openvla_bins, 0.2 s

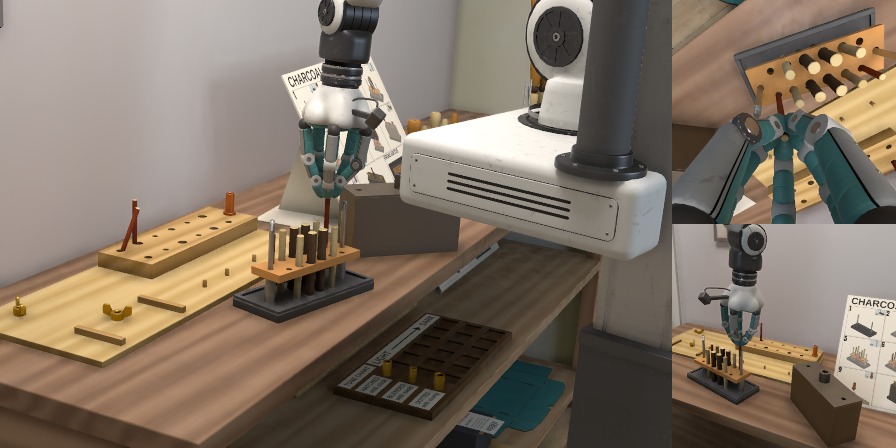R -10 -55 1644, -11 97 22, -92 -18 33, 2, tips 0 -8 147, 8 -2 148, 5 8 150, -6 8 147, -9 -3 148. Base. Camera 580, 6 -96 -29

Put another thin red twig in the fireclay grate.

127 139 131 128 128 128 0 128 128 128 129 127 129 128 128 128 128 128 128 128 128 128 128 128 128
